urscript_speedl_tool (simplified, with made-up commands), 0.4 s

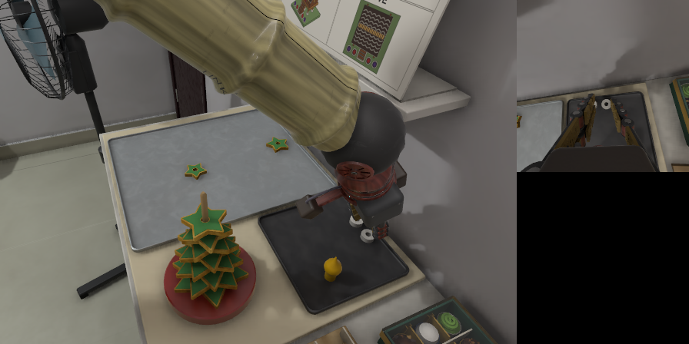R 206 429 381, 35 86 37, 36 24 -90, 32. Camera 497, 3 65 76, 100 -4 0

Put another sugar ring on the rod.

speedl(in_tool([-0.010, -0.043, 0.047, 0.00, 0.00, 0.00]), a=5)
rq_move(193)
